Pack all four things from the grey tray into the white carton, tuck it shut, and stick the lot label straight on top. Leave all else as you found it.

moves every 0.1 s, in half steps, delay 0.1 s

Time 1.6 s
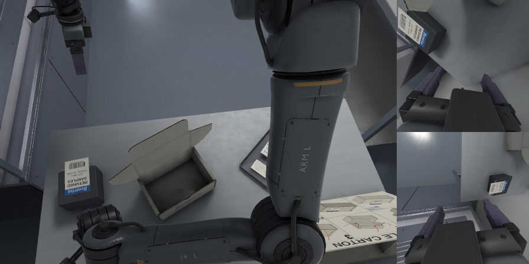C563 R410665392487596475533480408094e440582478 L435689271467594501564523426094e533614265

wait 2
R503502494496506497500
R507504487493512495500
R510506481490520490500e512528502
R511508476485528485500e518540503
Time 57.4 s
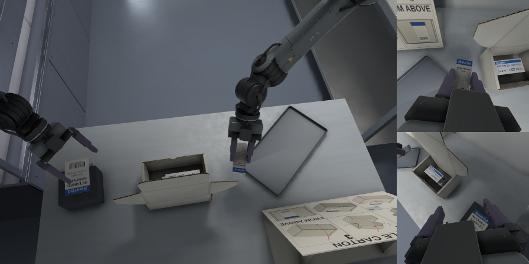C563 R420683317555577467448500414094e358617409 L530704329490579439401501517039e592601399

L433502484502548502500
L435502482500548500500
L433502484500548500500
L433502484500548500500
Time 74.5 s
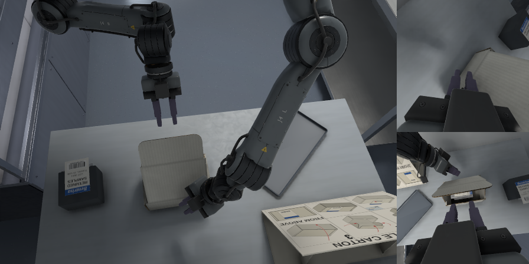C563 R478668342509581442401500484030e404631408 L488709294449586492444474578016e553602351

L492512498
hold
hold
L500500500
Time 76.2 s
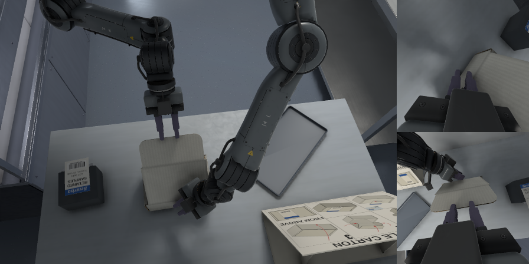C563 R479674335509582444401500485030e408632413 L485714294449586491444475579015e547604351

R495552512480500497500
R496552508480500497500
R498552504480500497500
R500550498478500497500
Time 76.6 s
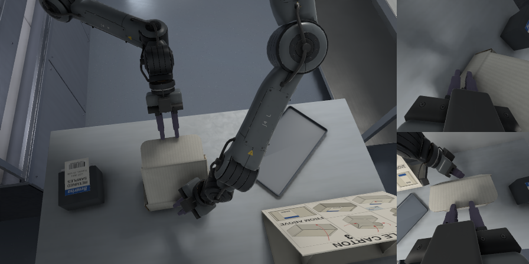C563 R479684339511574433401500485030e404633422 L485714295449586491444475579015e547604351

R500548492478500497500
R501546488480500497500
R503542480482500497500
R503536476484500497500
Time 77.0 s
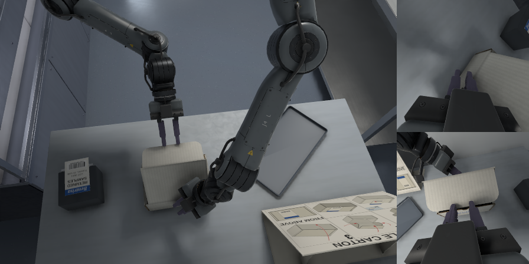C563 R479694338512562422401500485030e405633423 L485714295449586492445475579016e547604351

R504532472486500497500
R504530470486500497500
R504528468484500499500
R504524468484500499500
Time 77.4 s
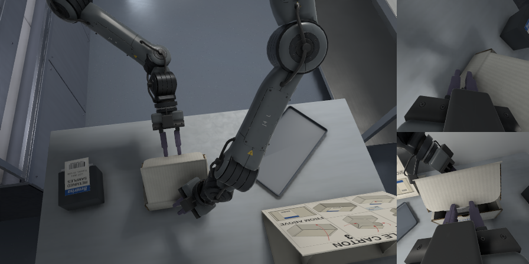C563 R480702332513551415401501485030e411633420 L485714295449586492445475579016e547604351

R504518468488500499500
R506512466
R506504470e516494473
R503500482
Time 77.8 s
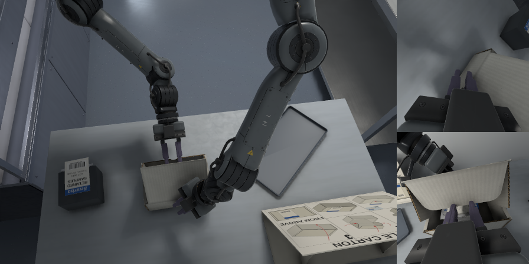C563 R481706324514543411401500485030e419631415 L485714295449586492445475579016e547604351

R498494502
R495488524
R494488534 L498490500498504500500
R494488534 L498474498494508500500
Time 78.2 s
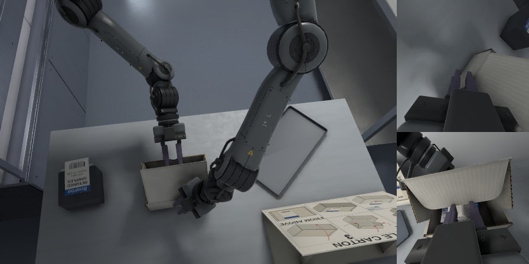C563 R481704324514544411401500485030e417631414 L485714295449586492445474579016e547604351

R497490520 L500446498486520503500
L498420506478534503500
R502500500 L493412524472540504500
L485416547472540506500
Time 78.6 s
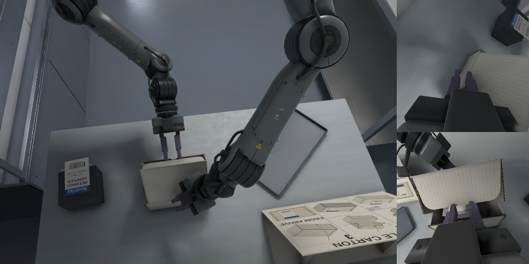C563 R480703329514544411401500485030e414632418 L484703296446584491458483589016e557600351

L483434555478534505500e561466515
L484452543484526505500e541474510
L489472525490514503500e522486507
hold
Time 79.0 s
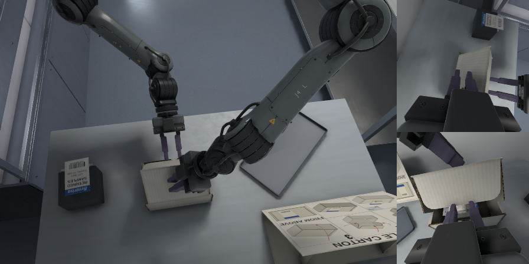C563 R480703329514544411401500485030e414632418 L481688306441580491483499599016e571592353

hold
hold
L500500500
L500500502500502500500
L500504506
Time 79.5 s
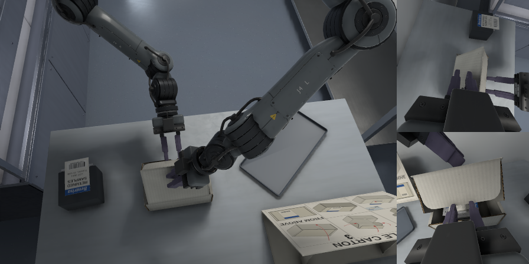C563 R480703329514544411401500485030e414632418 L480687307441580491485500599016e572592354

R500502498 L503510512500502502500
R502504500500502500500 L501512518
R502508502 L499514518
R502508502 L497516520
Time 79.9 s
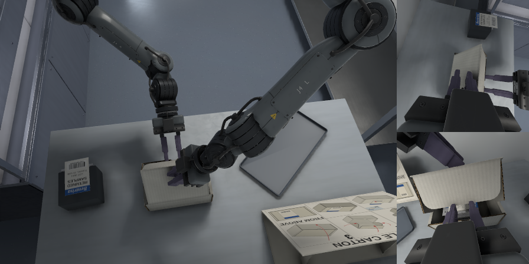C563 R480703329513544411401500485030e415632418 L481688309440580492486500599016e572593355

R498512504502500500500 L497518520
R500514504506500500500 L497518520
R500516504510500501500 L497518518
R500514504512500501500 L497518516
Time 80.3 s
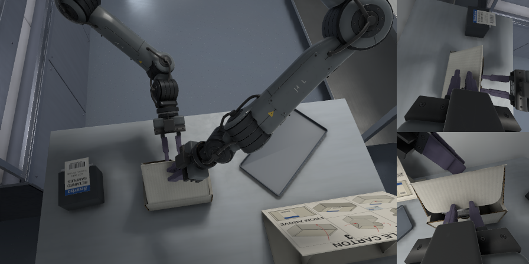C563 R480706330513545412401500485030e416632418 L480692314440580492486500599016e573595356

R498510506512500501500 L499520516
R497506510508500502500 L499522516
R497502512 L499520512
R499500512 L499514510
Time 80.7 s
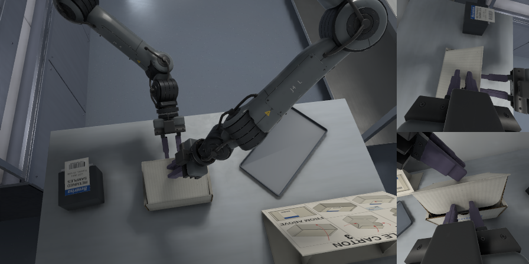C563 R480708332513552416401500485030e415632419 L480696317440579492486500599016e572597358

R499498510 L500510506
hold
hold
hold
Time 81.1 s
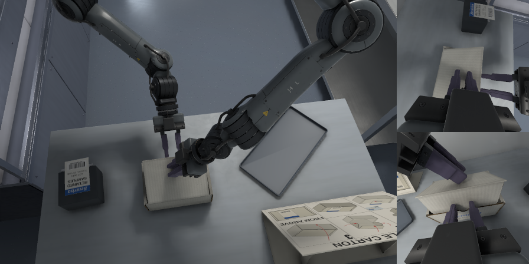C563 R480708334512553416401500486030e414632420 L479698318440579492486500599016e572598359

R501494510
R497486522 L500502500
R490478539502502498500e469504522 L500506502
R483474547502504494500e458504528 L500510504
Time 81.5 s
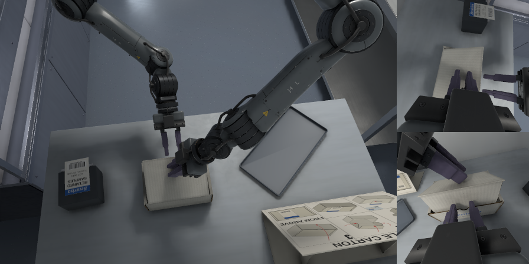C563 R480706336513553416401500486030e412632422 L479698318440580492486500599016e571598359

R464480542501506482500 L500518506498500498500
R448490529500512470500 L500526508
R431498518500516458500 L498530508
R425504512499518452500 L500530506
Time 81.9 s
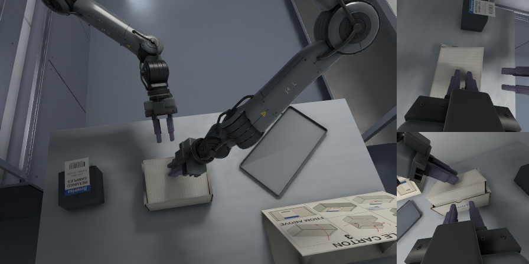C563 R472702345515552416401514491030e400633429 L479702320440580491486500599016e570600359

R416506509499520450500 L500530504
R418506509501520448500e435484524 L500526502
R418506509501518448500e441482521 L500524502
R418506507501520450500e451482523 L500520500
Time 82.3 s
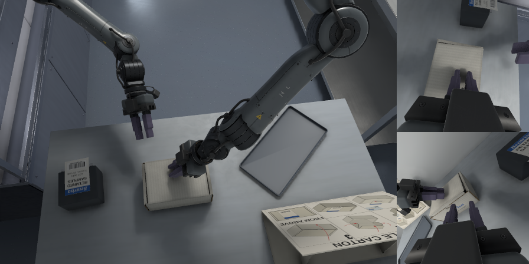C563 R454703348520545413414550505030e385630436 L479708321440580491486500599016e568603360

R416508507501520452500 L500516500
R412510501499518454500 L500512500
R406514495499516456500
R405516489501516456500
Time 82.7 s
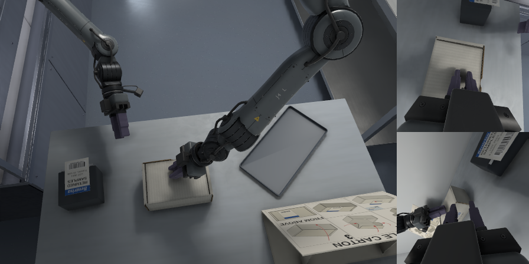C563 R436705349523537410439578516030e376626441 L479710321440580491486501599016e566604360

R403516486502516458500
R403518486500516460500e486494497
R405518485502516460500
R411516485502516462500
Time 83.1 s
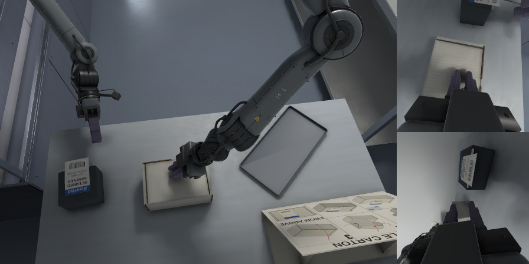C563 R414709347523529407470593522030e371624443 L479710321440580491486501599016e566604361

R431512490500512472500
R458508494501508482500
R480504497
R494502500500502498500
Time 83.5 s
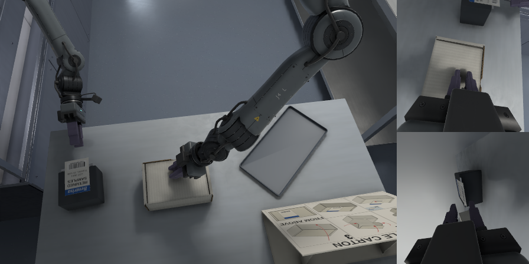C563 R399711344520525405494597524030e371624442 L479710321440580491486501599016e566604361

hold
hold
R500500492 L500500500
R501502484500498500500 L502488500
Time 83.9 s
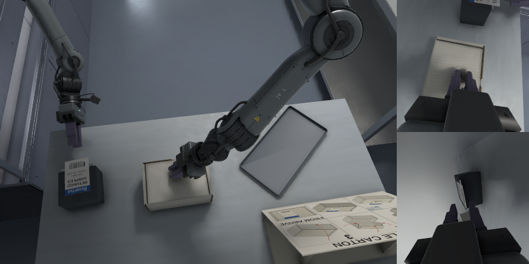C563 R398711344520525405495597524030e372624442 L479710321440580491486501599016e566604361

R507504474 L512468491500496500500
R508508467 L525456481500490502500e536472502
R508508467 L542456470498484506500e545470509
R506506472 L554460463498480508500
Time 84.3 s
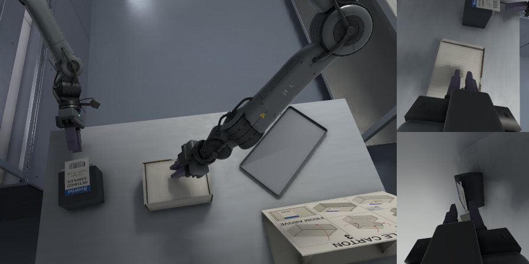C563 R399712339521524405495597524030e373626438 L482705319441580489482501598016e571601361

R505506478 L554466465498480508500
R505506480 L544472469498482506500
R505504484 L527484480500488504500
R501504490 L512494491500496502500
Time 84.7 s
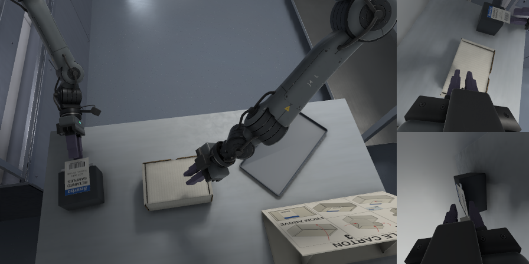C563 R400714333521524405495597524030e376627434 L493697312439576479468501595016e580596365

R498502494
hold
hold
R500500502500500500470
hold
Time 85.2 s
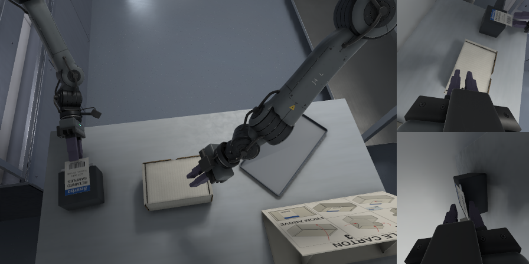C563 R401714332521524405495597524030e376628433 L494696310439576478466500594016e581595365

R500500500
hold
hold
hold
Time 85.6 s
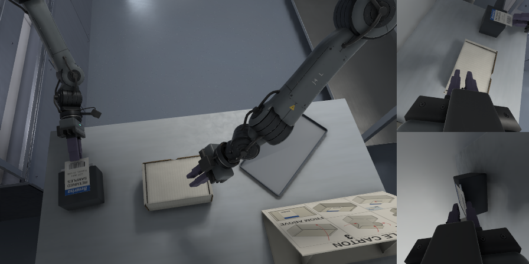C563 R401714332521524405495597524012e376628433 L494696310439576478466500594016e581595365

hold
R500498500
R502492502
R502480502
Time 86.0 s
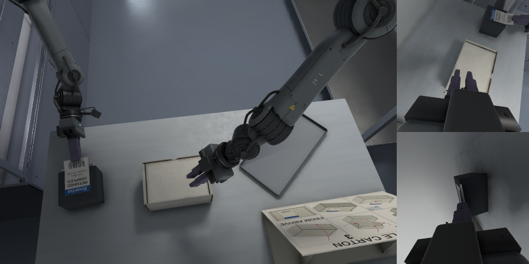C563 R401714332521524405495597524000e376628433 L494696310439576478466500594016e581595365

R502470502500500500500
R502458502e463482516
R502448500e457478516
R514446497e467482518
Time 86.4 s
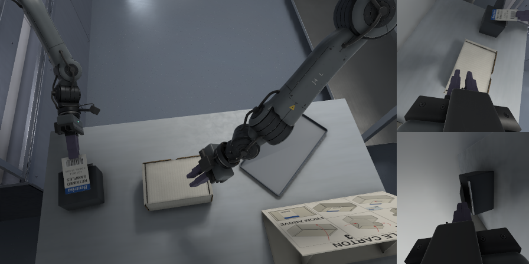C563 R401707332520524405495597524000e371625436 L494696311439576478466500594016e581595365

R532452498e483488515
R554464497498502500500e504500508
R570474494
R582484491500502500500
